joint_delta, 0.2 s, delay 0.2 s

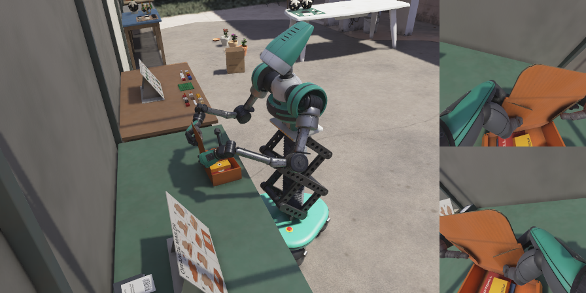R joints 28 18 -11 103 52 -70 44, 556 -72 167, -5 81 -59, 99 -3 -14, 10, tips 15 23 124, 24 47 125, 5 48 122, -10 40 63, -22 39 58. L joints 35 27 -20 98 63 -64 45, 567 73 166, -10 -81 -57, -99 1 16, 4, tips 17 -25 123, 20 -43 123, 3 -44 123, -12 -46 121, -28 -49 109. Torso joints 252. Base. Camera 951 1484 1122, -27 -81 -53, -93 37 -8

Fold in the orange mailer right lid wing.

R503499498499500500500490t502531489i492480489m498480492r500500496l501501497 L494498495494492504498496t502464486i498516491m502508495r500502499l500499500 B500500500
